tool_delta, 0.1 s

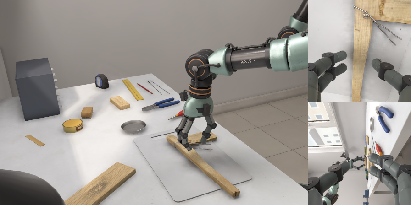R 180 453 1339, -58 0 -81, 0 100 0, 30, tips 0 -24 145, 12 23 147, -12 23 147. L 94 471 810, -7 100 4, 88 5 47, 40, tips 0 28 145, 12 -29 146, -12 -29 146. Camera 1302, -2 39 92, 100 6 0

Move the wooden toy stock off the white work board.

R500500500500500500501t500500500i500500500m500500500 L501501526500500500502t500502501i500500501m500500501
